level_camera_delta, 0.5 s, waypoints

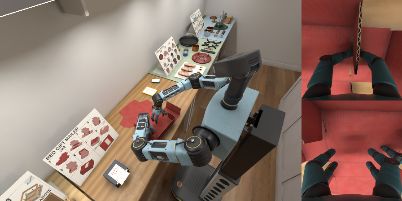R -6 1002 745, -1 100 1, -62 0 -78, 74, tips 19 -45 131, 19 45 131, -19 45 131, -19 -45 131. L -82 1041 600, 9 99 -8, -61 -1 -79, 0, tips 20 11 129, 19 -2 123, -19 -61 131, -19 50 131. Base. Camera 1059, -5 73 69, 100 7 0

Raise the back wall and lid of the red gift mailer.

R498486504500500499501t500499500i500501500m500501500r500499500 L500508499500500499501t500482493i500510495m500500501r500496501 B500500500
